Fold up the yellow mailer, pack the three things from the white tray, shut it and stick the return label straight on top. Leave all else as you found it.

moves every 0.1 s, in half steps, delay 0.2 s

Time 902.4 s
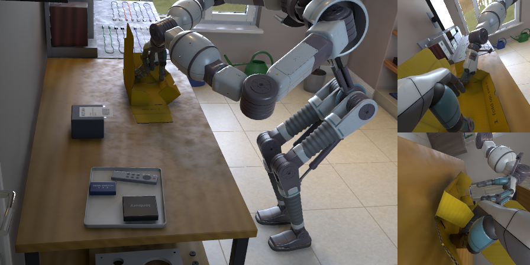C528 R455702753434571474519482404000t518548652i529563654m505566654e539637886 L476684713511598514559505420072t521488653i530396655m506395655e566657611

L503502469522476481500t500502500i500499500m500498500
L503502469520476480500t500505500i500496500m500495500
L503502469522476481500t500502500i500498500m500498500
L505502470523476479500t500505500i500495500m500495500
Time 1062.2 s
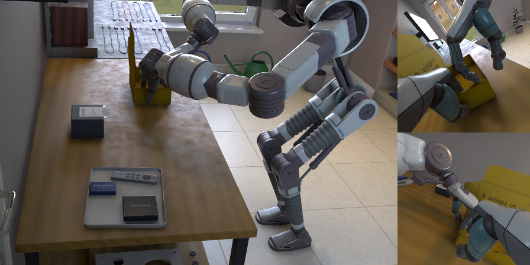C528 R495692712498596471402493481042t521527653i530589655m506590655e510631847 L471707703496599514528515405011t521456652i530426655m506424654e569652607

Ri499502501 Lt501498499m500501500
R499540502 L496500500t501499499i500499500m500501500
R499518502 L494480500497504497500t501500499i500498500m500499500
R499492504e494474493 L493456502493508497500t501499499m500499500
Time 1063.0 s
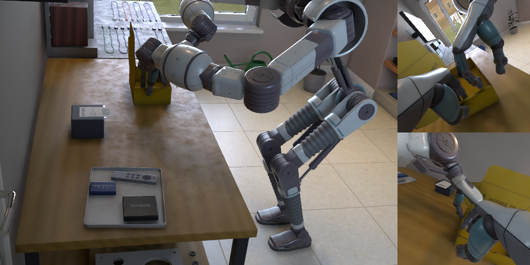C528 R495688713503596473402498481043t521527653i529591656m506590655e509627847 L470697703499600509523509403019t522460652i530420655m506420654e564646608

R491470586 L519452477t499512501i500490500m500490500e508468484
R482476589 L536464454t499512500i500489500m500489500e537480463
R474482586 L548470435t500513500i500489500m500489500e554484452
R469484582 L549472431501498498500t500512500i500489500m500488500e559484451
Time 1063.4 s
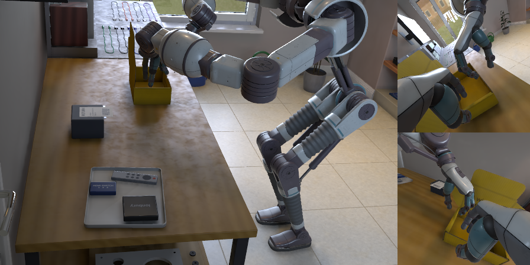C528 R493681729503596474402498481042t521527653i530589655m506590655e518622863 L474686699499600505519505402043t521473653i530410655m506410654e566639605

R464486585 L543482424501484498500t500512500i500489500m500488500e571482446
R464490585500498500500 L536492415499470497500t500512500i500488500m500489500
R474492569502486505500 L532496407499462497500t500512500i500488500m500489500
R483496551504474512500 L533496406499460497500t500512500i500489500m500489500
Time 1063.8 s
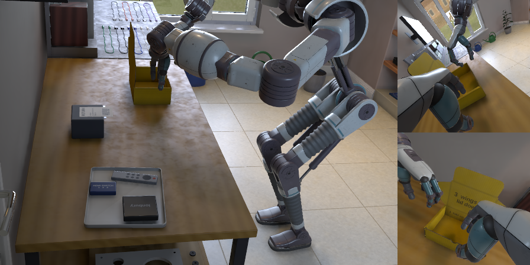C528 R487678746503596474402498480042t521527653i530589655m506590655e530619880 L483682683499600505529505405071t521487653i530396655m506396654e580635594

R487498542503468516500 L529498400501460498500t500512500i500489500m500489500
R485498541503466516500 L525502394501460498500t500512500i500489500m500489500e590478459
R484498543503466514500 L518504389499462497500t500509500m500491500e583474465
R485498541503466514500t500499501i500501500m500501500 L508502388498464499500
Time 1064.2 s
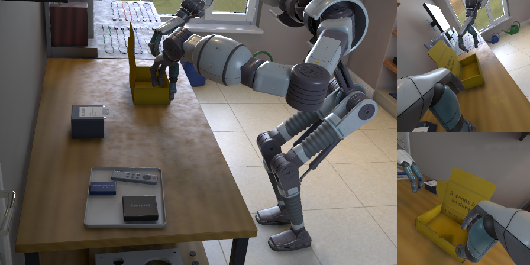C528 R483677756499597476409489460042t521527653i530589655m506590655e541619890 L489682662499600504555504417100t521503653i530381655m506382654e599632584

R485500541503466514500e544488536 L498504384498468499500m500498500
R485498541503466516500t500499500 L492508384498472499500
R483496541503466516500 L488508384498474499500
R483498541503466514500 L488508384498472499500
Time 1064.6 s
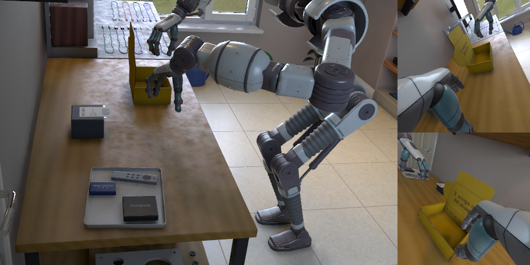C528 R480677764493597478423481439044t521526654i530590655m506590655e550617897 L489682639499600503573503432110t521508653i530377655m506377654e612629579

R481498540503466514500 L488508384498472499500e531490492
R482496538503466516500 L489508385498472499500e524488494
R482496538503466516500 L489508385498474499500e521490495
R482496538503466516500t500499500i500501500m500501500 L488506384498474499500
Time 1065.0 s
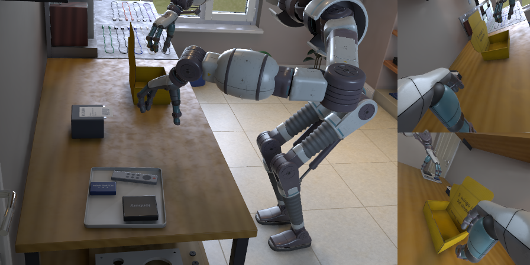C528 R476676772487597478443475422044t521526653i530590655m506591655e556616901 L487684615500600503585502448110t521508653i530377655m506377654e618628578

R482496538503466514500 L488508384498472499500
R480496537503466514500 L488508384498472499500
R480496535503464514500 L489508385497472501500
R480494535503464516500 L487508386497472501500
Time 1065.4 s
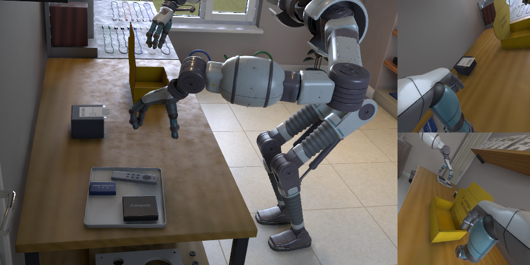C528 R472675780482595476466471411046t521525653i530591655m506591655e560617903 L485685591500600502594501465110t521508653i530377655m506377654e620628578

R480494535503466516500 L488508384498472499500e487496501
R479494533503466516500 L487506386498474499500e484492503
R479494533503466516500 L487506386496474499500
R483494530503468514500e489500494 L487508386496472499500
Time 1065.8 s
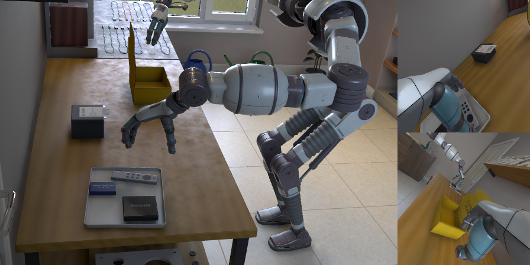C528 R467673787477593472492470405046t521525653i530591655m506591655e560618903 L482687567500600502599500484110t521508653i530377655m506377654e618627578

R489496519503480510500e489492494 L488508384498472499500
Re493498495 L488506384497472501500
L488508384496472500500
R500500500 L487504393496474500500
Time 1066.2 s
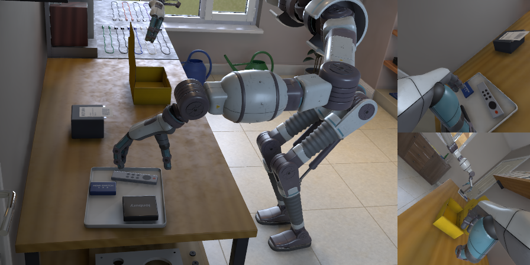C528 R465672791474592470509471405046t521525653i530591655m506591655e558618902 L480688543501600502600499504110t521508653i530377655m506377654e611628580

L491504433496484499500
L495502474
hold
hold
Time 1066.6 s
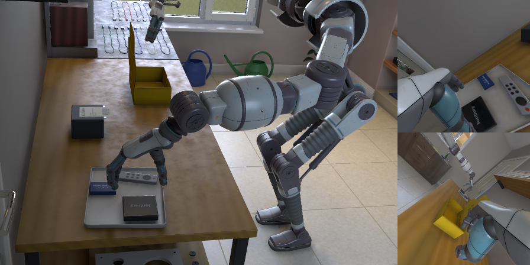C528 R465672791475592470508472404046t521525653i530591655m506591655e558619902 L479689528501600501599499516110t521508653i530377655m506377654e603629582

hold
hold
hold
L501500503
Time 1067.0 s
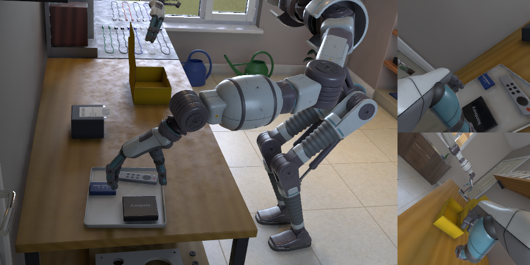C528 R465672791474592470508472404046t521525653i530591655m506591655e558619902 L479689528501600500599499516110t521508653i530377655m506377654e603629582

hold
hold
L500500500
hold
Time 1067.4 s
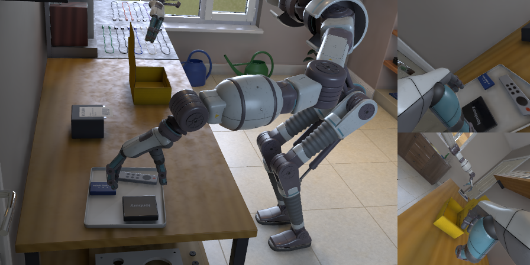C528 R465672791474592470508472404046t521525653i530591655m506591655e558619902 L479689528501600500599499516110t521508653i530377655m506377654e604629582

L502518501
L506548502
L509574503
L509582503
L507576503e503526503
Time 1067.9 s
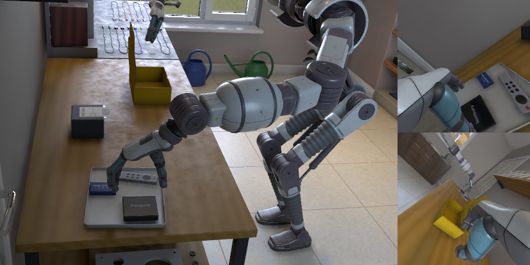C528 R465672791474592470508472405046t521525653i530591655m506591655e558619902 L480695529501600500599499516110t521508653i530377655m506377654e605632582

L504562501e499518504
L500540500
L500518500
hold
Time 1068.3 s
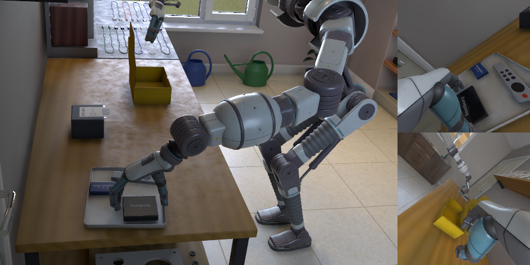C528 R465672791474592470508472404046t521525653i530591655m506591655e558619902 L481709529501600500599499516111t521509653i530377655m506377654e604636583

Lt502498501
hold
L501506498
L500498500
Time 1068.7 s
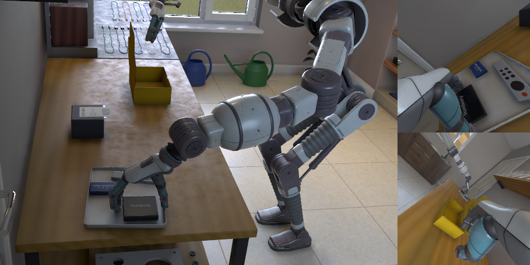C528 R465672791474592470508472405046t521525653i530591655m506591655e558619902 L481709529502600500599498516111t520508653i530377655m506377654e603636583

L496496499500498504500t501498500
L490496498
L484498498
L479500499
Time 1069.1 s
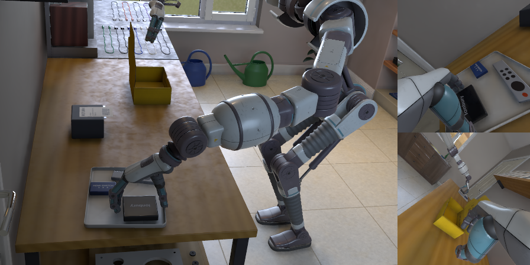C528 R465672791475592470508472404046t521525653i530591655m506591655e558619902 L481709529502600500599498517109t522507654i530377655m506377654e603636583

L480500497t500501500
L482500496t500501500
R500500500 L490502498
L506504502
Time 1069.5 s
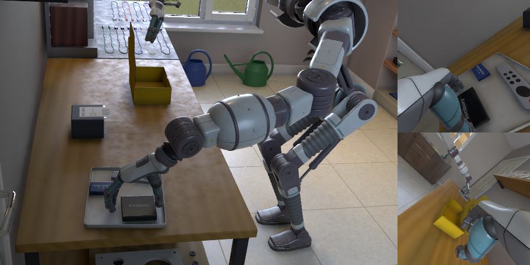C528 R465672791474592470508472404046t521525653i530591655m506591655e558619902 L477709528501600500599499517110t522507653i530377655m506377654e598637585

L515510501
L515518501
L507518503
L502510501
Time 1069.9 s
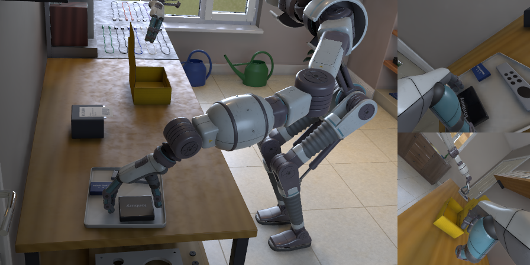C528 R465672791474592470508472405046t521525653i530591655m506591655e558619902 L478710528501600500599499517110t522508653i530377655m506377654e600637584

hold
hold
Lt500496500i500503500m500505501
Lt500493500i500507500m500508501
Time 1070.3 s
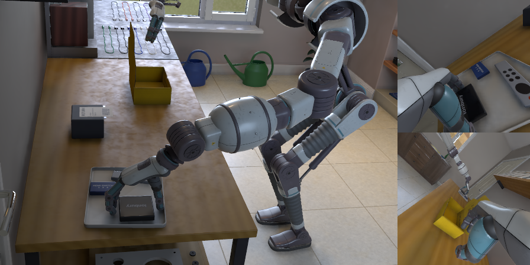C528 R465672791474592470508472405046t521525653i530591655m506591655e558619902 L478711528500600500599501517109t522507653i530378655m506377654e601638584

Lt500490500i500509500m500512501
Lt500489500i500510500m500513501
Lt500488500i500510500m500513500
Lt500499500i500499500m500507500
Lt500493501i499503500m501500500
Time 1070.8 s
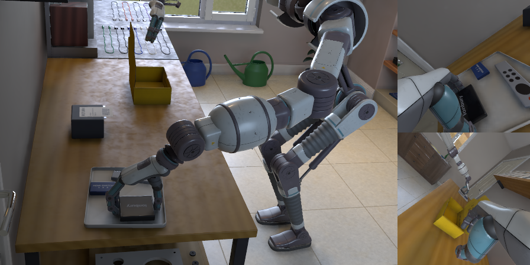C528 R465672792474592470508472405046t521525653i530591655m506591655e558619902 L478711529500600500599500517092t522499653i530387655m505386654e601638584

Lt500486501i499507500m500501500
Lt500481501i499511501m500502501
Lm500504501
Lt500481500i500512500m500506500
Li500513500
hold
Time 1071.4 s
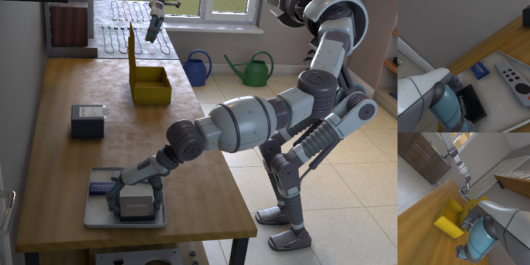C528 R465672791474592470508472405046t521525653i530591655m506591655e558619902 L478711529500600500599500517090t521497653i530387655m506386654e601638584

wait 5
L500498500
L500482500
L499444508
L498414516e520456486
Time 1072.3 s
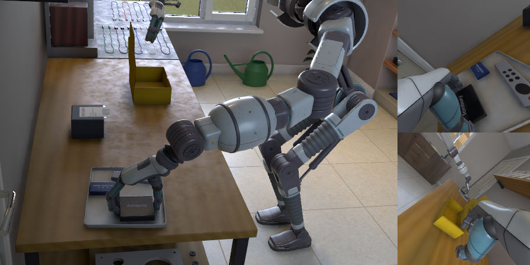C528 R465672791475592470508472404046t521525653i530591655m506591655e558619902 L478710529501600500599499517090t521497653i530387654m505386654e601637584

L498428516e514466490
L499470508
L500500500
Lt502482500
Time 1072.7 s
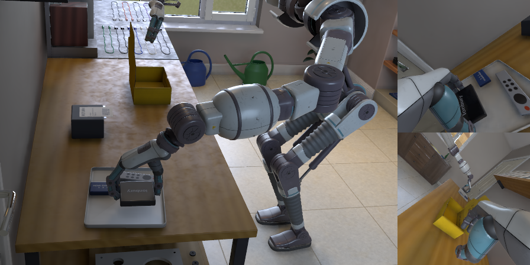C528 R465672792474592470508471405046t521525653i530591655m506591655e559619902 L478697531500600500599500517090t521497653i530387654m505386654e604632582

hold
hold
L501494503
L501494503
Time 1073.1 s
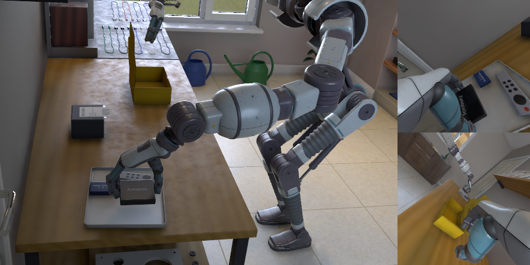C528 R465672791475592470508472404046t521525653i530591655m506591655e558619902 L478698531501600500599499517090t522497653i530387654m505386654e604632582

hold
hold
hold
hold
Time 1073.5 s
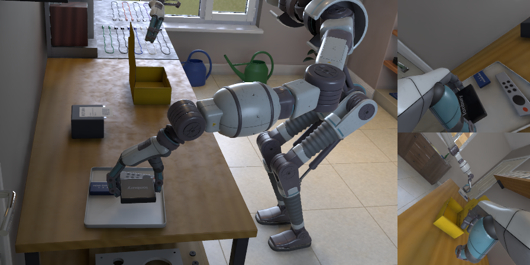C528 R465672791475592470508472404046t521525653i530591655m506591655e558619902 L478697531501600500599499517090t522497653i530387654m505386654e604631582

L503472537500510500500
L508446576500518500500
L512434600500522500500
L514446606500522500500e542476486
